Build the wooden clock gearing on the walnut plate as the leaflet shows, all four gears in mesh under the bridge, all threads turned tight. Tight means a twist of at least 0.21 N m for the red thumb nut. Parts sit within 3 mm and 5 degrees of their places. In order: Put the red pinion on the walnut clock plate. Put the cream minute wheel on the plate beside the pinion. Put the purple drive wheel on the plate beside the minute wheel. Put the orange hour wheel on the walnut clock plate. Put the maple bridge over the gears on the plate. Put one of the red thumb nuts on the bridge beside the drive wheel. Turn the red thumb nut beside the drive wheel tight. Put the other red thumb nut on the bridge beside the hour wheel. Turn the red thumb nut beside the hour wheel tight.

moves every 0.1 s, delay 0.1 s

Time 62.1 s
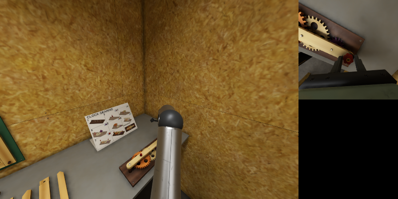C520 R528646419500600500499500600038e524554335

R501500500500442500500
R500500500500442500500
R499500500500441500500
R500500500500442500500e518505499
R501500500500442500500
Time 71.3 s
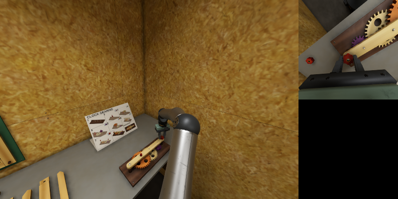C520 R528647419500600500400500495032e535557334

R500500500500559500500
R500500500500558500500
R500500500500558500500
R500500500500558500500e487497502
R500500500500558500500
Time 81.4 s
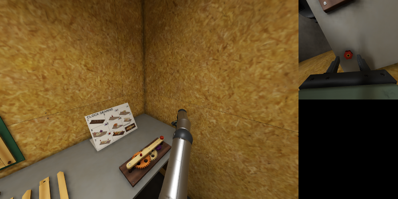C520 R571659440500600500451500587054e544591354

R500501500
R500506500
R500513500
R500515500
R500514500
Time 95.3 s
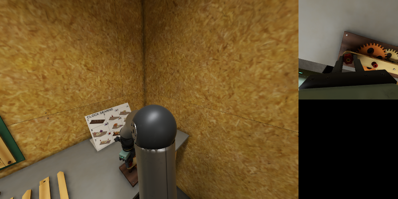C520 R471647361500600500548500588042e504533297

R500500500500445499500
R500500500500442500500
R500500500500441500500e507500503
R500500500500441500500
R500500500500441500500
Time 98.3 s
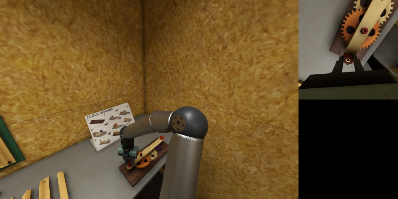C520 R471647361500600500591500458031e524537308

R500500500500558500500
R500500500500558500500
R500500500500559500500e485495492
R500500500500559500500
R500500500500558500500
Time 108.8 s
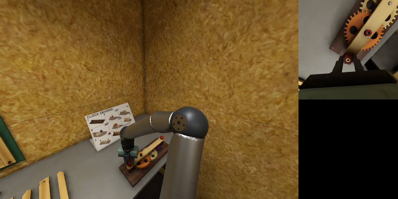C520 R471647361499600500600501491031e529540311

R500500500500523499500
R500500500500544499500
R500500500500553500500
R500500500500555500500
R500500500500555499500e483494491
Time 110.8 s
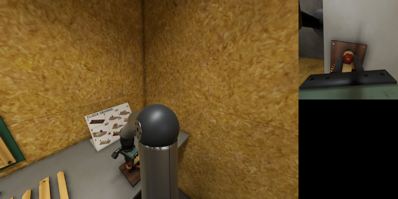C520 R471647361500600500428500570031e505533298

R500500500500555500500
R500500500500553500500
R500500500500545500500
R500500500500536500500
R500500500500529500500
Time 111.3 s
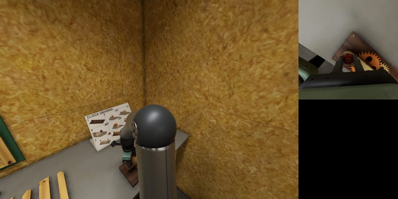C520 R471647361500600500514500599031e504533298

R500500500500525500500
R500500500500521500500
R500500500500518500500
R501500500500515500500
R500500500500513500500
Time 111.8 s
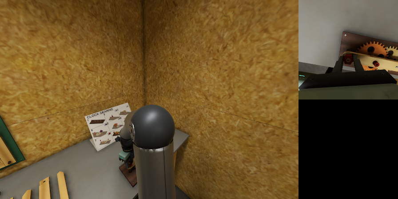C520 R471647361500600500551500586031e503533297

R500500500500508500500
hold
hold
R500500500500501500515
hold
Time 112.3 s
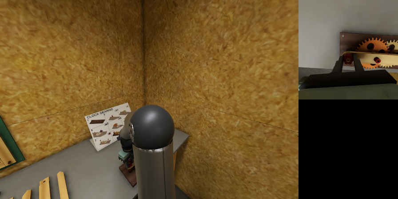C520 R471647361500600500559500581042e503533297

hold
hold
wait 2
R500483499
R501465498500500500524
R504456492
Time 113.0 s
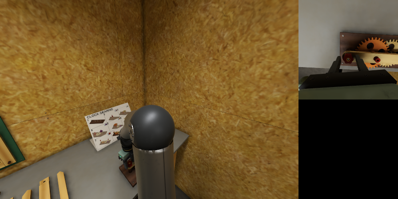C520 R471642361500600500559500581046e503531292

R506455487
R506462485
R505473487
R503486493
hold
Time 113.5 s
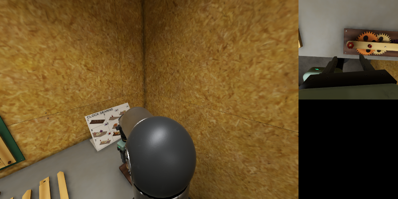C520 R474623354499600500559500581070e505529276

R500501500
hold
hold
R500500500
hold
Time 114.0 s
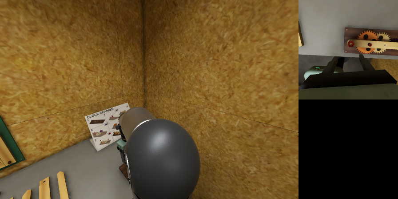C520 R474622354500600500559500581070e505529276

hold
hold
hold
hold
hold
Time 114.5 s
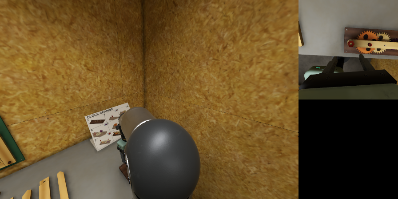C520 R474622354500600500559500581070e505529276

done
